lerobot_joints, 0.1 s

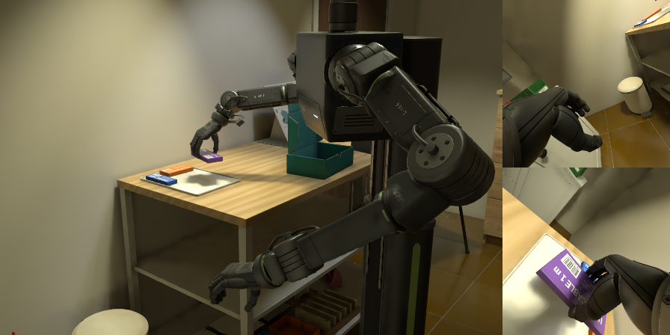R joints -48 59 42 92 -88 50 124, 339 -580 900, 7 -16 -98, 92 40 0, 52, tips 13 7 105, 18 72 105, 3 71 105, -11 71 102, -23 68 91. L joints -26 73 -25 114 -50 2 107, 341 267 816, 16 -28 -95, -81 51 -29, 44, tips 13 -11 105, 18 -68 105, 3 -68 106, -10 -68 102, -23 -69 92. Torso joints 782. Base. Camera 436 1153 1339, -14 -95 -27, -99 15 -1
{"right_j1.pos": -47.5, "right_j2.pos": 58.5, "right_j3.pos": 42.4, "right_j4.pos": 92.0, "right_j5.pos": -87.8, "right_j6.pos": 49.6, "right_j7.pos": 123.8, "right_grip.pos": 65, "right_thumb_x.pos": 13.2, "right_thumb_y.pos": 6.6, "right_thumb_z.pos": 104.7, "right_index_x.pos": 17.6, "right_index_y.pos": 71.5, "right_index_z.pos": 105.2, "right_middle_x.pos": 3.1, "right_middle_y.pos": 71.4, "right_middle_z.pos": 105.3, "right_ring_x.pos": -10.8, "right_ring_y.pos": 71.2, "right_ring_z.pos": 102.0, "right_little_x.pos": -22.7, "right_little_y.pos": 67.5, "right_little_z.pos": 91.5, "left_j1.pos": -25.6, "left_j2.pos": 72.9, "left_j3.pos": -24.9, "left_j4.pos": 114.2, "left_j5.pos": -50.3, "left_j6.pos": 2.2, "left_j7.pos": 106.9, "left_grip.pos": 54, "left_thumb_x.pos": 12.9, "left_thumb_y.pos": -11.2, "left_thumb_z.pos": 104.7, "left_index_x.pos": 17.6, "left_index_y.pos": -67.7, "left_index_z.pos": 105.3, "left_middle_x.pos": 3.4, "left_middle_y.pos": -67.6, "left_middle_z.pos": 105.6, "left_ring_x.pos": -10.2, "left_ring_y.pos": -68.1, "left_ring_z.pos": 101.8, "left_little_x.pos": -23.4, "left_little_y.pos": -69.3, "left_little_z.pos": 92.0, "t1.pos": 781.9, "forward.pos": 0.0, "left.pos": 0.0, "turn_left.pos": 0.0}

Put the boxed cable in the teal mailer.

{"right_j1.pos": -52.6, "right_j2.pos": 45.1, "right_j3.pos": 56.8, "right_j4.pos": 106.1, "right_j5.pos": -98.8, "right_j6.pos": 58.0, "right_j7.pos": 135.2, "right_grip.pos": 47, "right_thumb_x.pos": 13.2, "right_thumb_y.pos": 27.1, "right_thumb_z.pos": 102.1, "right_index_x.pos": 17.5, "right_index_y.pos": 59.8, "right_index_z.pos": 104.4, "right_middle_x.pos": 3.2, "right_middle_y.pos": 64.8, "right_middle_z.pos": 104.5, "right_ring_x.pos": -10.5, "right_ring_y.pos": 68.6, "right_ring_z.pos": 102.0, "right_little_x.pos": -23.0, "right_little_y.pos": 68.0, "right_little_z.pos": 91.4, "left_j1.pos": -25.6, "left_j2.pos": 73.1, "left_j3.pos": -25.0, "left_j4.pos": 114.3, "left_j5.pos": -50.2, "left_j6.pos": 2.0, "left_j7.pos": 107.0, "left_grip.pos": 55, "left_thumb_x.pos": 12.8, "left_thumb_y.pos": -11.3, "left_thumb_z.pos": 104.7, "left_index_x.pos": 17.7, "left_index_y.pos": -67.9, "left_index_z.pos": 105.3, "left_middle_x.pos": 3.4, "left_middle_y.pos": -67.8, "left_middle_z.pos": 105.6, "left_ring_x.pos": -10.1, "left_ring_y.pos": -68.0, "left_ring_z.pos": 101.9, "left_little_x.pos": -23.3, "left_little_y.pos": -69.2, "left_little_z.pos": 91.9, "t1.pos": 781.5, "forward.pos": 0.0, "left.pos": 0.0, "turn_left.pos": 0.0}
